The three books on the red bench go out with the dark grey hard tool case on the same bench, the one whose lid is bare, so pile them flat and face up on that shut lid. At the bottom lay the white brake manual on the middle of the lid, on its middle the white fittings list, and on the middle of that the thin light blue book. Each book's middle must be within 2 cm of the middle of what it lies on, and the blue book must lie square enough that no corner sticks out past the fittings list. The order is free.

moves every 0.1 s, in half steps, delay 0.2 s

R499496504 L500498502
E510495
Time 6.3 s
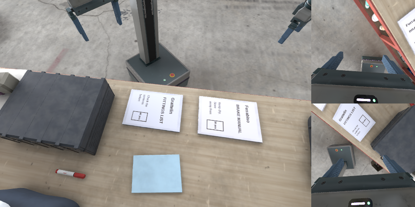C562 R456584358500600500419500442110e377497390 L644628394500600500419500442110e592589467

E535482
E564467
E581458
E575460
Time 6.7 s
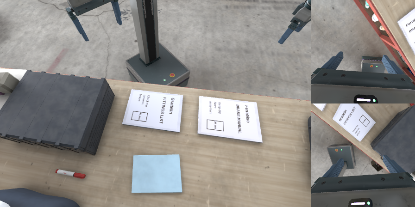C562 R456584358500600500419500442110e377497390 L644628394500600500419500442110e592589467

E550473
hold
hold
hold
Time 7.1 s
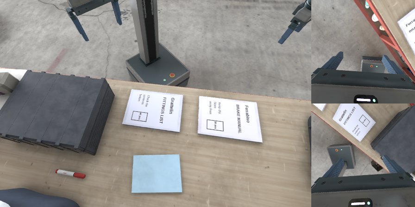C562 R456584358500600500419500442110e377497390 L644628394500600500419500442110e592589467

hold
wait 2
L488504481491500502480
L472512456484500507500
L447522420473498513500
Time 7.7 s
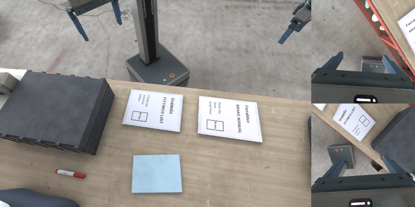C562 R456584358500600500419500442110e377497390 L644628394500600500419500442110e592589467

R497498504 L428526391462496517500
L409524369454494523500
L395520358450490526500
L387510354449486530500
